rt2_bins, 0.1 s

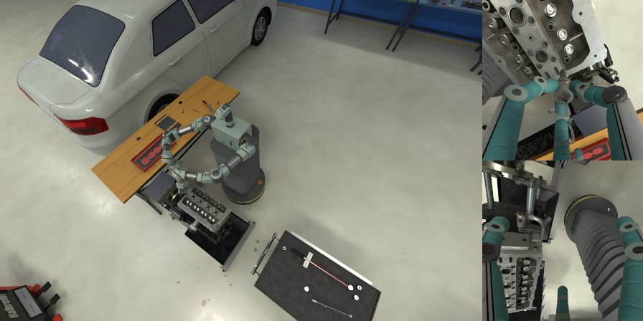R 469 -237 1027, -13 8 -99, -96 24 14, 142, tips 0 -82 147, 71 41 147, -71 41 147. L 591 -90 1027, 18 0 -98, 98 6 18, 16, tips 0 18 145, 16 -5 145, -10 -8 144. Base. Camera 743 726 2515, -36 -34 -87, -57 82 -9

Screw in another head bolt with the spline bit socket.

0 128 128 128 128 128 128 0 128 128 128 128 128 128 128 128 128 117 128 126 126 128 139 253 128 128 128 128 128 128 128 128 128 128 128 128
